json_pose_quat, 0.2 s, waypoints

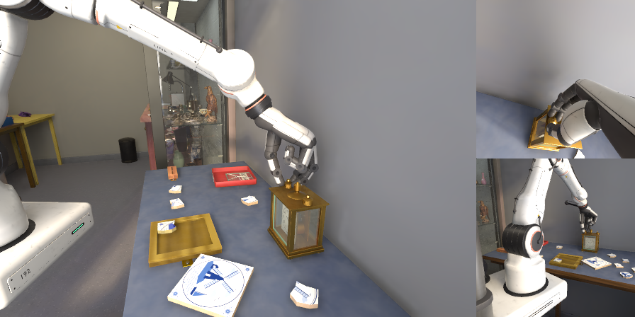R 732 160 157, 0 1 -100, 100 2 0, 14, tips 21 49 176, 34 83 178, 9 84 178, -14 60 80, -31 59 73. Base. Camera 627 -439 398, -4 95 -30, 100 4 -1
{"arm": {"position": [0.732, 0.160, 0.157], "rotation": [0.006, -0.700, -0.714, -0.003], "gripper": 0.014, "thumb": [0.021, 0.049, 0.176], "index": [0.034, 0.083, 0.178], "middle": [0.009, 0.084, 0.178], "ring": [-0.014, 0.060, 0.080], "little": [-0.031, 0.059, 0.073]}, "base": [0.000, 0.000, 0.000]}

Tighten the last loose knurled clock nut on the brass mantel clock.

{"arm": {"rotation": [0.002, -0.763, -0.647, 0.005], "gripper": 0.001, "thumb": [0.023, 0.059, 0.174], "index": [0.033, 0.079, 0.176], "middle": [0.008, 0.078, 0.175], "ring": [-0.015, 0.060, 0.079], "little": [-0.031, 0.060, 0.073]}}
